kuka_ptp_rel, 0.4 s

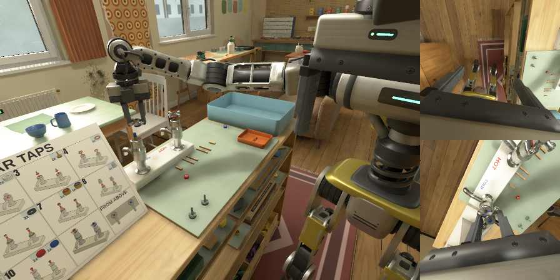R joints 75 64 -44 56 -115 113 102, 445 -573 232, -1 1 -100, -88 47 1, 32. L joints 132 10 -101 78 -50 96 -114, 404 -1 389, 0 0 -100, 0 -100 0, 110. Torso joints 467. Base. Camera 649 60 513, -53 -68 -50, -78 63 -4

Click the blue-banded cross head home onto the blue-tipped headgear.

R: PTP_REL {A1 0.55, A2 -2.25, A3 -1.16, A4 -2.98, A5 -1.13, A6 -1.72, A7 0.89}
R: GRIP(1.3)
L: PTP_REL {A1 -0.09, A2 0.10, A3 -0.06, A4 0.13, A5 -0.06, A6 -0.12, A7 -0.02}
